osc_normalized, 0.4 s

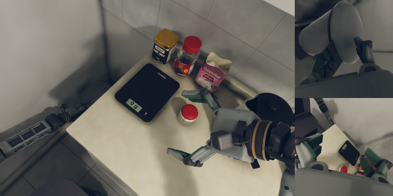R 518 -107 1196, -9 76 -65, 87 38 32, 112. L 591 447 378, 84 -5 -54, 54 -4 84, 68. Camera 321 -118 1607, 42 22 -88, 61 -78 10

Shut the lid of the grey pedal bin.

[0.000, 0.000, 0.000, 0.000, 0.000, 0.000, -1.00, -0.008, 0.000, -0.047, 0.000, 0.000, 0.000, -0.21]
